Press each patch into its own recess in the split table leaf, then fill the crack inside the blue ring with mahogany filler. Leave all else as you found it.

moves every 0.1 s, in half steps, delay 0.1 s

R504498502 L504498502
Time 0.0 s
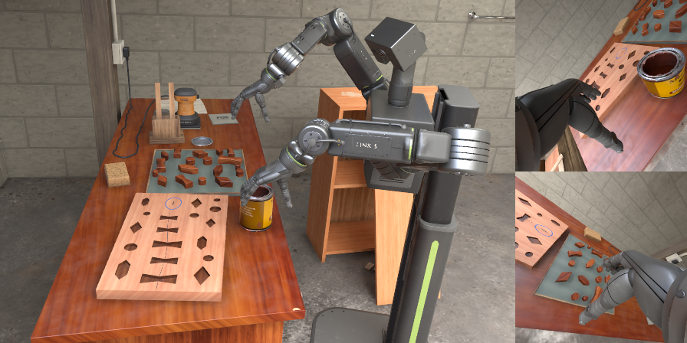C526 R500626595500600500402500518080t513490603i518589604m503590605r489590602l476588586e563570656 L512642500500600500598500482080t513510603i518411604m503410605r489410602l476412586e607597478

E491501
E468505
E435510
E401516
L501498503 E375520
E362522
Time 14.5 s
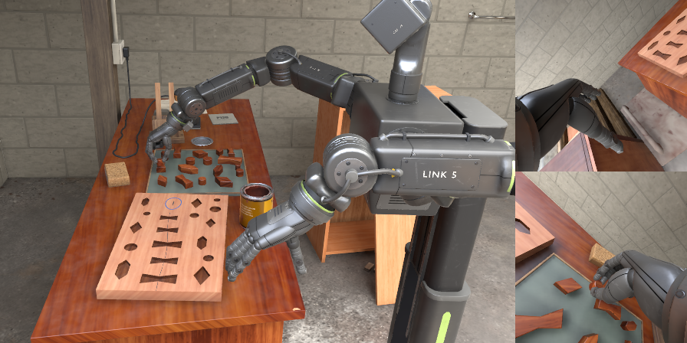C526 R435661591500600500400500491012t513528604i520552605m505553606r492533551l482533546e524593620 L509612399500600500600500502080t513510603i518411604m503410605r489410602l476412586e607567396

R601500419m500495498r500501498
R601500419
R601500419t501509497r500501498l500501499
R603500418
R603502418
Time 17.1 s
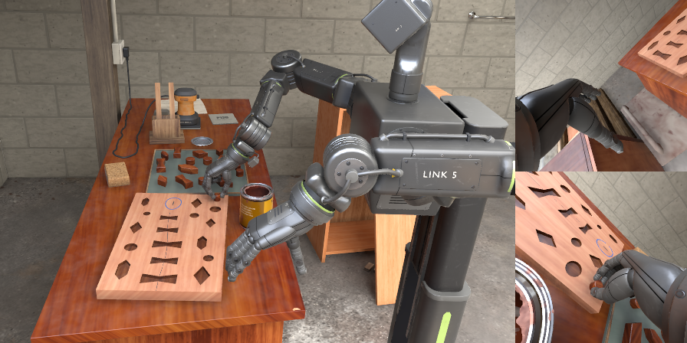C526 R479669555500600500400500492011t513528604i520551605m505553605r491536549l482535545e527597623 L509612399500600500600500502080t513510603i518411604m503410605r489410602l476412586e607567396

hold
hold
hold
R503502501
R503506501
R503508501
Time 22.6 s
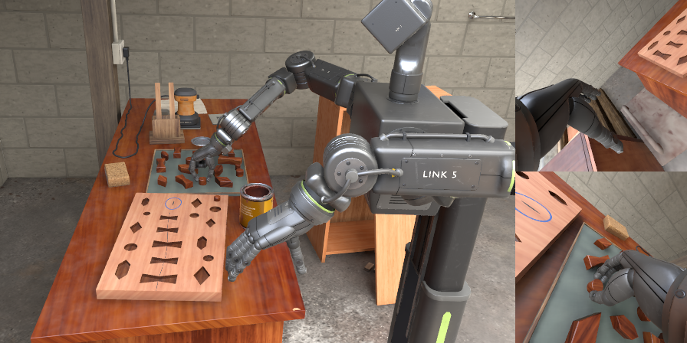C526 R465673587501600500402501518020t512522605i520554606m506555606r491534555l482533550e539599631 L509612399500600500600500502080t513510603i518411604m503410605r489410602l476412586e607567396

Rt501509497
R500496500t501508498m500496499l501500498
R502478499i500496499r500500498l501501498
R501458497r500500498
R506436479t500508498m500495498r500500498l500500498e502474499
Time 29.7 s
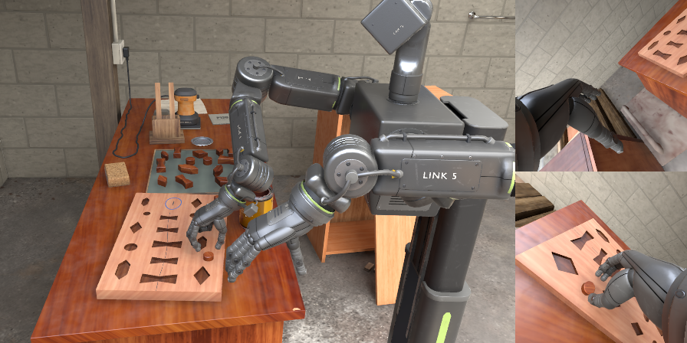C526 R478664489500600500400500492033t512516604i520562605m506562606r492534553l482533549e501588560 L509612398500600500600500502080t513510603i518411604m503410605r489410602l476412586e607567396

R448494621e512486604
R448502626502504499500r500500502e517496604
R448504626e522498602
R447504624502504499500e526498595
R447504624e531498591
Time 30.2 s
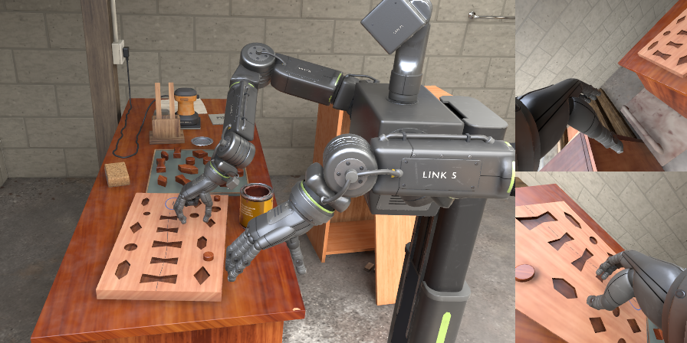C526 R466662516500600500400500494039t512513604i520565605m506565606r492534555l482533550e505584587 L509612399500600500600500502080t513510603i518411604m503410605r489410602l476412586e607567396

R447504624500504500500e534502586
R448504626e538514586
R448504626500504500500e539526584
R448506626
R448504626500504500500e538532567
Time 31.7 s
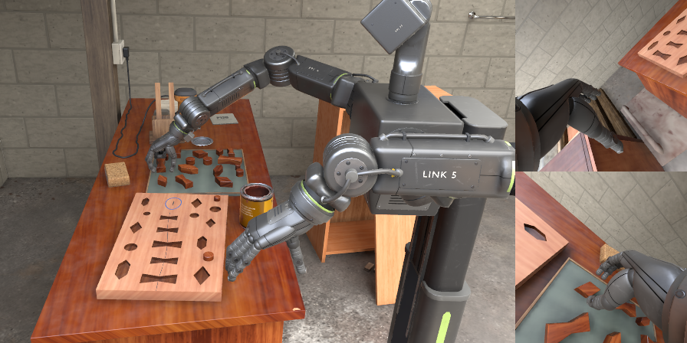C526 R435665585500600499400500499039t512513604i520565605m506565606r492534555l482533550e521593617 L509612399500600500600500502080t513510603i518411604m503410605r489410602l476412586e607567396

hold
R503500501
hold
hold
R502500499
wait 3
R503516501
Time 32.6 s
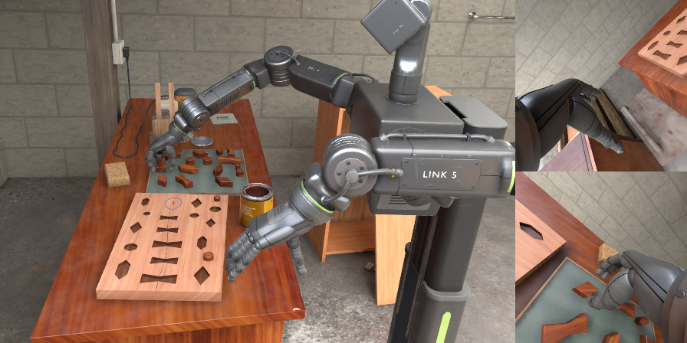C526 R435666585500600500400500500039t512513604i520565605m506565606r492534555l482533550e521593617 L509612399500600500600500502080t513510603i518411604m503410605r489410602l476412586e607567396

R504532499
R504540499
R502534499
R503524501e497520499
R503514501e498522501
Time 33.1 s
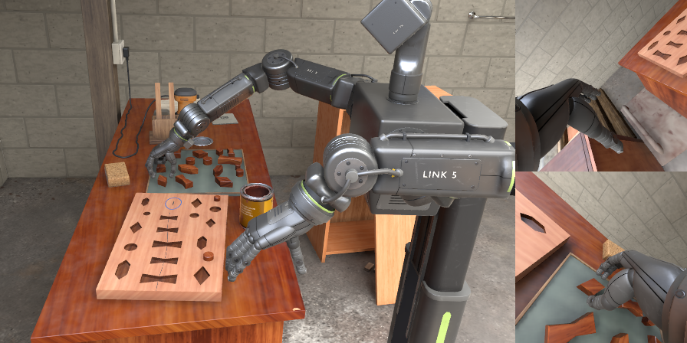C526 R435672585500600500400500500039t512513604i520565605m506565606r492534555l482533550e520597616 L509612399500600500600500502080t513510603i518411604m503410605r489410602l476412586e607567396

R503506501e501516502
hold
hold
Rt500503500i500497500m500497500
Rt500505500i500495500m500494500
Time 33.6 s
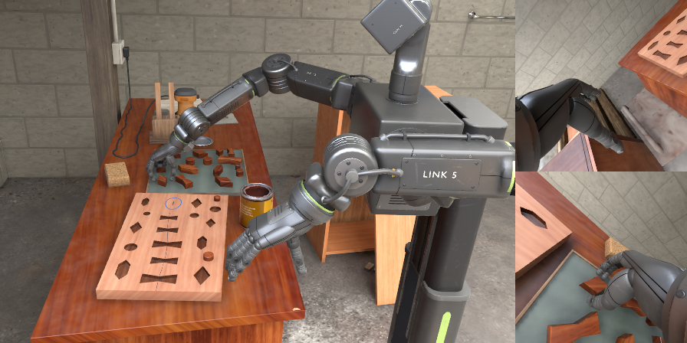C526 R436673585500600500400500500039t512513604i520565605m506565606r492534555l482533550e520599617 L509612399500600500600500502080t513510603i518411604m503410605r489410602l476412586e607567396

Rt500505500i500495500
Rt500505500i500495500m500494500
Rt500504500i500495500m500494500
Rt500504500i500495500m500494500
Rt500504500i500495500m500494500
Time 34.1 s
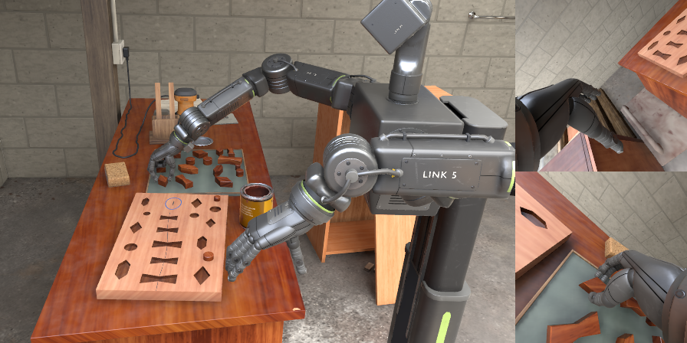C526 R436673585500600500400500500024t513520605i520557605m506556606r492534555l482533550e520599617 L509612399500600500600500502080t513510603i518411604m503410605r489410602l476412586e607567396

Rt500501500i500499500m500498499
Rt500506498i499498499m499497498
Rt501512497i499496498m499495497r500500497l500500498
R503496501l501500498
R503478501i500495499
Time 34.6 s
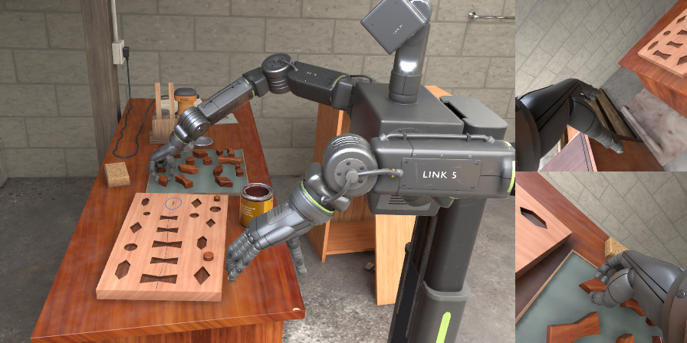C526 R436673585500600500400500500022t513520604i520556605m505555605r492534553l482533548e520599617 L509612399500600500600500502080t513510603i518411604m503410605r489410602l476412586e607568396

R505458496r500500498l501501498
R517436482500506500500r500500498
R535428461500516500500r500500498l500500498
R556444434500526500500
R573470416500534500500r500500498l500500498e492474488
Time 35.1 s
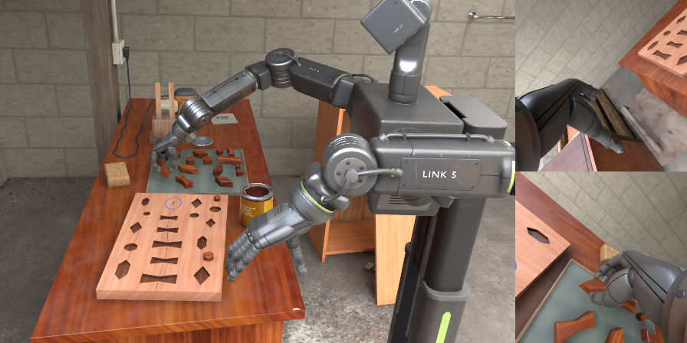C526 R439663581500600500400500505022t513520604i520555605m505555605r492534551l483533546e522595619 L509612399500600500600500502080t513510603i518411604m503410605r489410602l476412586e607567396

R581492404502538499500e479482476
R584498399500542500500
R585502397499542498500r500501498l500501499
R584504399499540498500e450478433
R574516413499532498500e451462426
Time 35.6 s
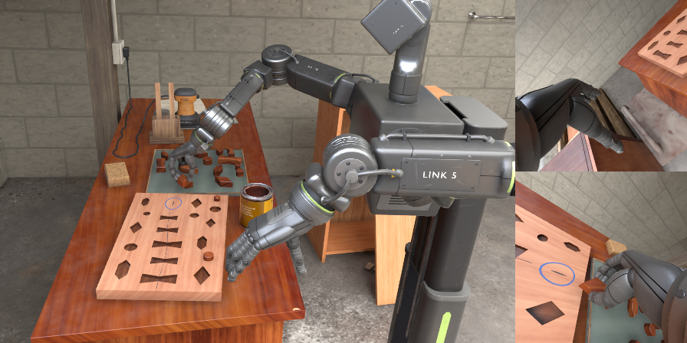C526 R457661558500600500407500537022t513520604i520555605m505555605r492535548l482534544e517591612 L509612399500600500600500502080t513510603i518411604m503410605r489410602l476412586e607567396

R560526433500524500500e456456422
R540534457i499495499r499501499l500501499e467468435
R526534476
R514524491499502498500
hold
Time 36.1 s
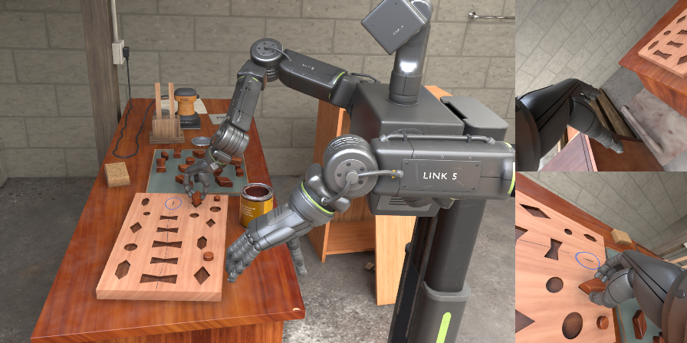C526 R466667549499600500411499546022t513520604i520555605m505555605r491536547l482535543e510585600 L509612398500600500600500502080t513510603i518411604m503410605r489410602l476412586e607568396

hold
hold
hold
R498498507500498500500
R494500513500496500500
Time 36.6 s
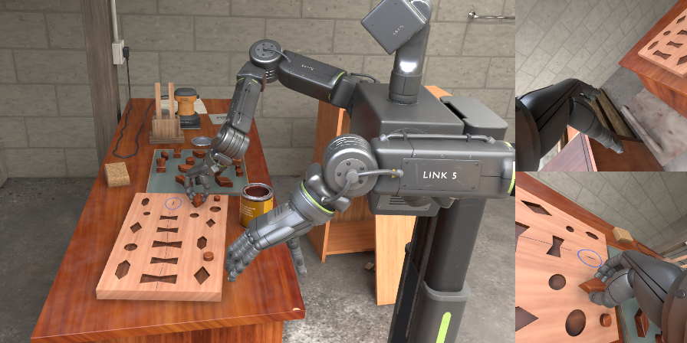C526 R466668549500600500411500546022t513520604i520555605m505555605r491536547l482535543e510586600 L509612399500600500600500502080t513510603i518411604m503410605r489410602l476412586e607568396

R494500513
R497502510
R501504504
R503506501
R503508501t500511498m500496499
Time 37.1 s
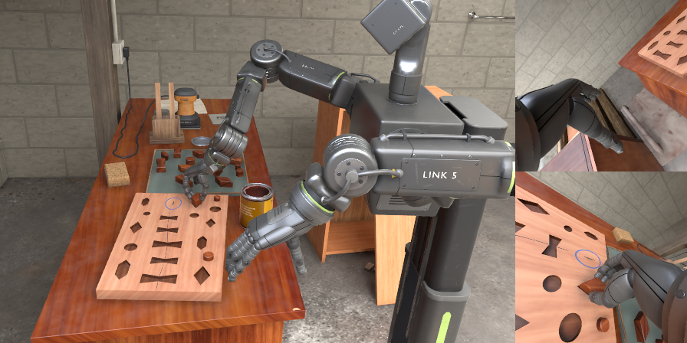C526 R465668550500600500411500545022t513520604i520555605m505555605r491536547l482535543e510586601 L509612399500600500600500502080t513510603i518411604m503410605r489410602l476412586e607568396

R503508501
hold
hold
hold
hold
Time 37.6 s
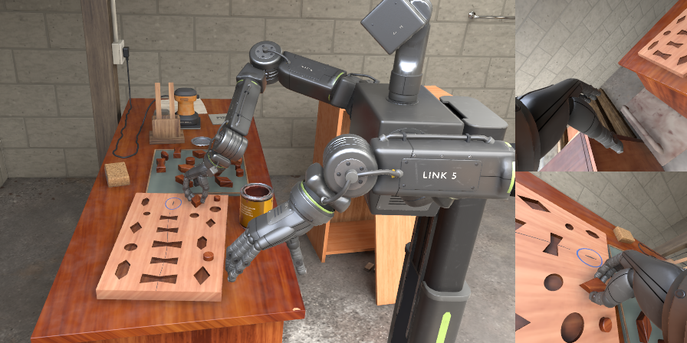C526 R465670550500600500411500545022t512521605i520556605m505555606r491536547l482535543e510587601 L509612399500600500600500502080t513510603i518411604m503410605r489410602l476412586e607568396

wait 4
R501500502
R501504502
R503508501
hold
hold
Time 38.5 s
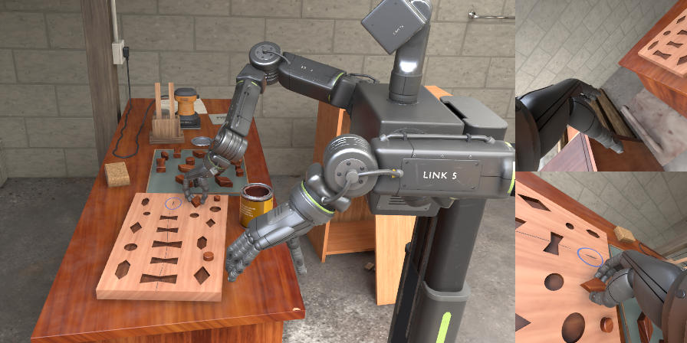C526 R465671550500600500411500545022t512521605i520556605m505555606r491536547l482535543e510588600 L509612399500600500600500502080t513510603i518411604m503410605r489410602l476412586e607568396

R503498503t501508498i499496499m500496499
R503496503t500503500i500499500m500498500
Rt500499500i500501500m500501500
Rt500499500i500501500m500501500
Rt500498500i500502500m500502500
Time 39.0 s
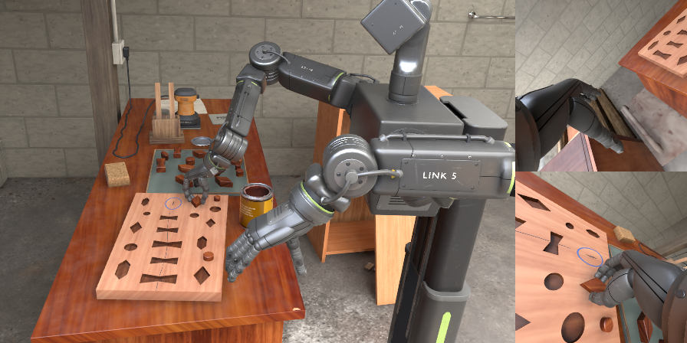C526 R465670550500600500411500545025t512519605i520557606m505557606r491536547l482535543e510588601 L509612399500600500600500502080t513510603i518411604m503410605r489410602l476412586e607568396

Rt500498500i500503500m500502500
Rt500496500i500505500m500505500r500499501l500499501
Rt501498500r500498503
R501500502i500502500r500499505l500498504
Rm500501499l500499503
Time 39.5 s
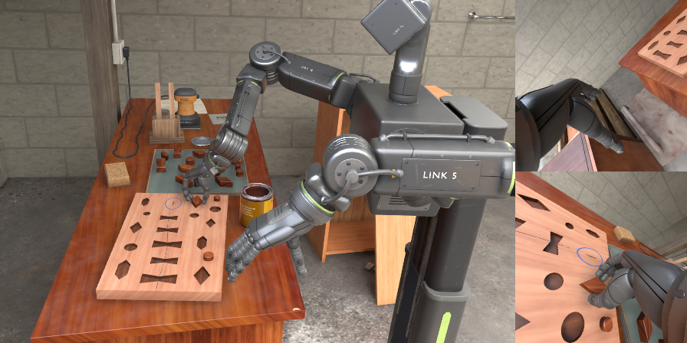C526 R465670550500600500411500545033t512516605i520562606m505562606r491534549l481534544e510587601 L509612399500600500600500502080t513510603i518411604m503410605r489410602l476412586e607568396

R501494502r500500502l501498503
R501472504t500501500r500501503l501500504
R499448511500498500500t500498500i500502500m500502500l501500503e515468514
R494446544500494500500t500495500i500505500m500505500r500500502e533466541
R487460585500490500500l500500501e553474569
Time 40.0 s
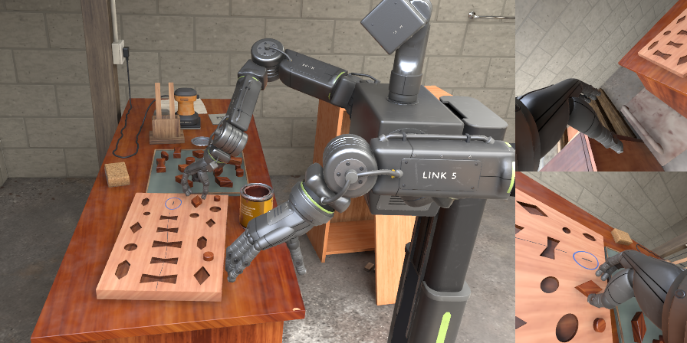C526 R465665551500600500410500544035t512516605i520563606m505563605r491535554l482533549e511585602 L509612399500600500600500502080t513510603i518411604m503410605r489410602l476412586e607568396

R481482617500488500500r500499501e568506593
R479496630500486500500e577540602
R478506634500486500500e583564601
R479508636501484502500e585562587
R479508636501484502500
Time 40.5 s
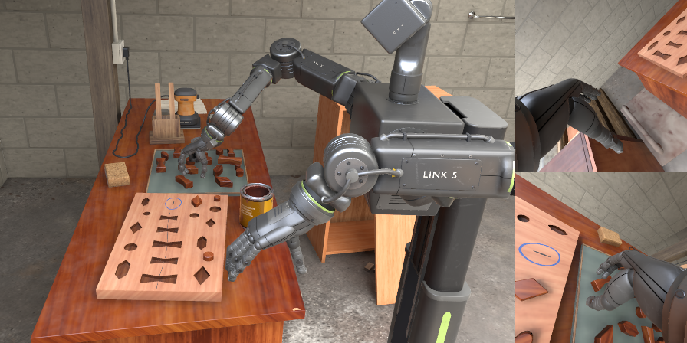C526 R460662576501600499406501535042t512512605i520567606m505567605r491534555l482533550e525588620 L509612399500600500600500502080t513510603i518411604m503410605r489410602l476412586e607567396

R478506634501484502500
R478506632503486501500e563528542
R478506632503486501500
R478506626501486502500
R481506617501488502500
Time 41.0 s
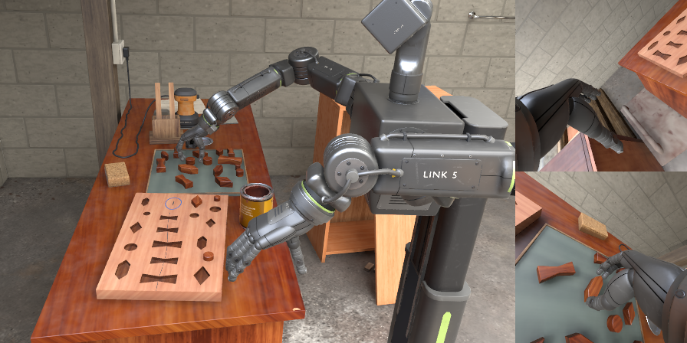C526 R454664607501600500403501523042t512512605i520567606m505567605r491534555l482533550e542597633 L509612399500600500600500502080t513510603i518411604m503410605r489410602l476412586e607567396

R486504594501490502500
R490502571
R495500540500496500500
R498498518
hold
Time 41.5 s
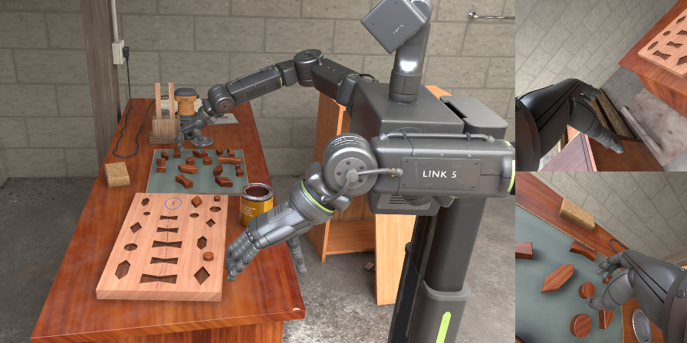C526 R452665621500600500402501518042t512512605i520567606m505567605r491534555l482533550e545598634 L509612399500600500600500502080t513510603i518411604m503410605r489410602l476412586e607567396

hold
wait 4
R503500497
hold
hold
R502498499
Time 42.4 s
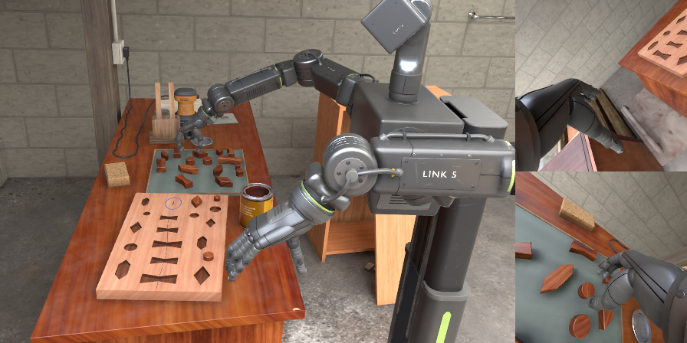C526 R452665621500600500402500518042t512512605i520567606m505567605r491534555l482533550e544598634 L509612399500600500600500502080t513510603i518411604m503410605r489410602l476412586e607567396

hold
R503500501
R503518501
R503534501503498501500
R503540501
R503536501
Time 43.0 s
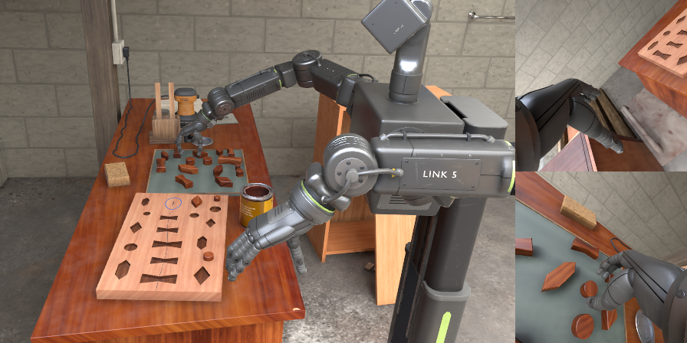C526 R452670621500600501402500517043t512512605i520567606m505567605r491534555l482533550e543599634 L509612399500600500600500502080t513510603i518411604m503410605r489410602l476412586e607567396

R502524499
R502514499
hold
hold
hold
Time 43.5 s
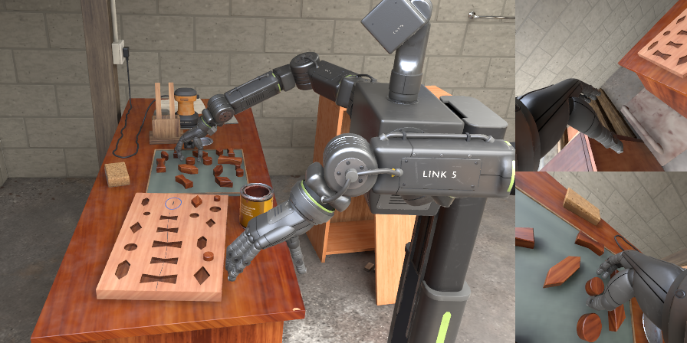C526 R452673621500600501401500517043t512512605i520567606m505567605r491534555l482533550e543600633 L509612399500600500600500502080t513510603i518411604m503410605r489410602l476412586e607567396

Rt500506500i500495500m500495500
hold
Rt500506500i500494500m500495500
Rt500505500i500494500m500495500
Rt500505500i500494500m500495500
Rt500505500i500493500m500495500
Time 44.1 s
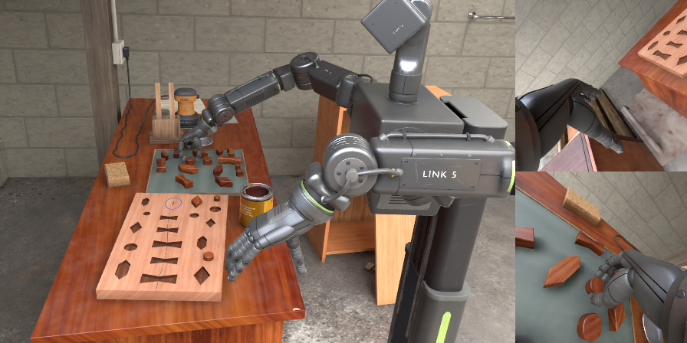C526 R452673621500600501401500517028t513519605i520559606m505560605r491534555l482533550e543600633 L509612399500600500600500502080t513510603i518411604m503410605r489410602l476412586e607567396

Rt500501500i500498500m500495500
Rt500504499i500497499m500499500
Rt501510498i499496499m500498499r500500499l500500499
Rt501515496i499494498m500496498r500500497l501500498
R502488499e499492498
R502470499t501514497i499492498m500494498l501500498e507484502
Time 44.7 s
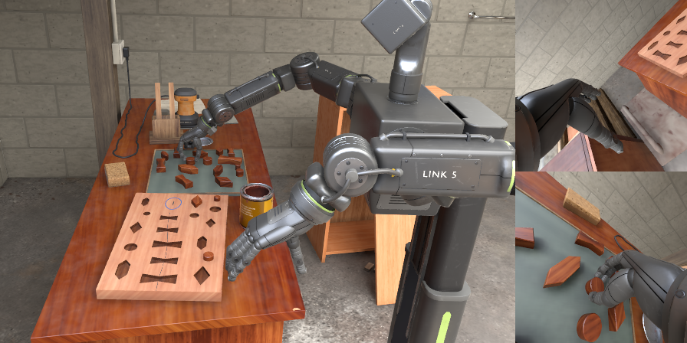C526 R452673622500600501401500517023t512521605i520557606m505558605r491534553l482533549e543600633 L509612399500600500600500502080t513510603i518411604m503410605r489410602l476412586e607567396

R500446487t501513497i499491498m500493498r500500498l501500498
R498426465r500500498
R494432432r500500498l500500498
R487456401
R485482381r500500498l500500498e447480469
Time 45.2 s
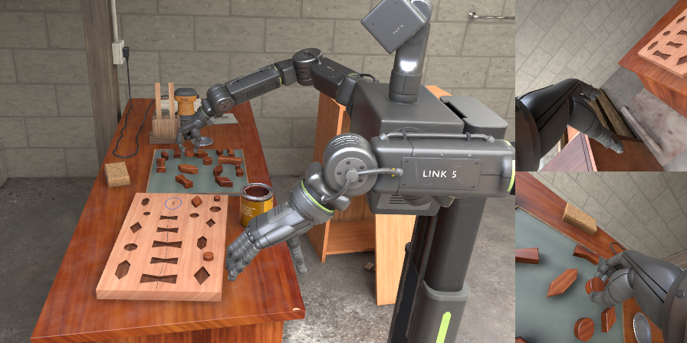C526 R451661614500600501402499517023t512521605i521556606m506557605r492534550l483533546e542596633 L509612399500600500600500502080t513510603i518411604m503410605r489410602l476412586e607567396

R483496370
R484500368
R484500368498500501500
R484500368t502513497m499494498r500501499l500501499
R484500368e427490434
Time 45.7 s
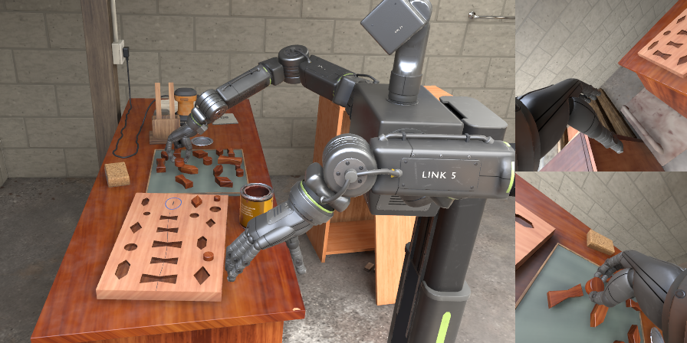C526 R447661587500600501402500517023t512521605i521556606m506557605r492534549l482533544e528594623 L509612399500600500600500502080t513510603i518411604m503410605r489410602l476412586e607568396

R484500368
R484500368
R484500368r500501499l500501499
R482498369e434500406
R485500370e438502401
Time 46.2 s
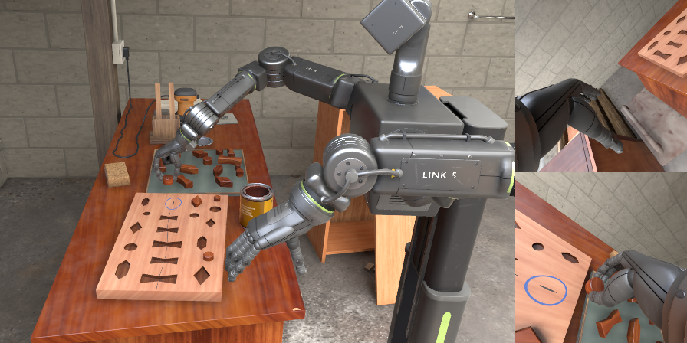C526 R443661561500600501402500517023t513521605i520556606m505557605r492535548l482534543e515593610 L509612399500600500600500502080t513510603i518411604m503410605r489410602l476412586e607568396

R483500370498500501500e445500396
R485500370
R485498370
R485498370
R485500370
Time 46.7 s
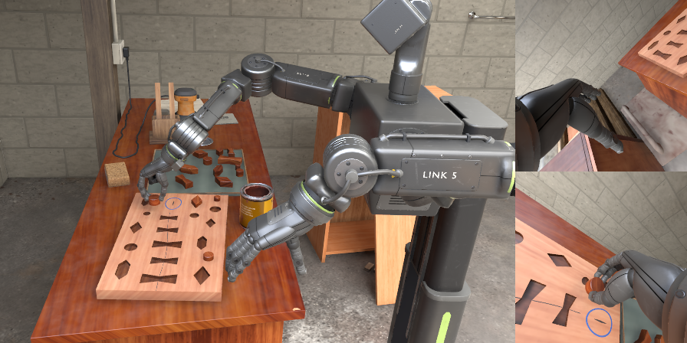C526 R439661532500600500402500518023t513521605i520556606m505557605r492535547l482535543e504594588 L509612399500600500600500502080t513510603i518411604m503410605r489410602l476412586e607567396

R485500370e481520376
R483500370e489522369
R485506382e499522374
R488518403e505542392 Le497504497
R494530432e507556422
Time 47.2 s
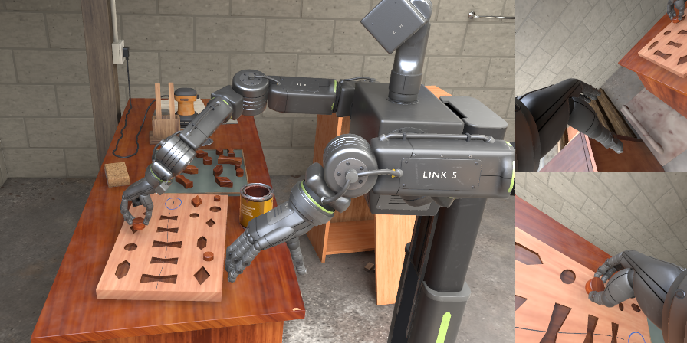C526 R435662503501600500402501518023t513521605i520556606m505557605r492535547l482535543e500598561 L509612399500600500600500502080t513510603i518411604m503410605r489410602l476412586e607567396

R495534461e509556452
R499530484e505546471
R499516496
hold
hold
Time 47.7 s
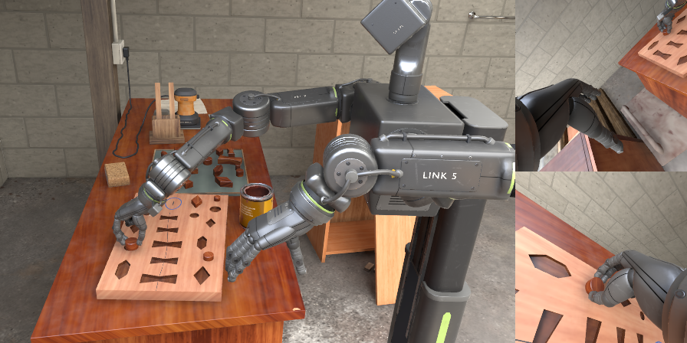C526 R434668493500600500402500518023t513521605i520556606m505557605r492535547l482535543e501608550 L509612399500600500600500502080t513510603i518411604m503410605r489410602l476412586e607568396

hold
hold
hold
R502498506t500513497r499501500
hold
R502498506
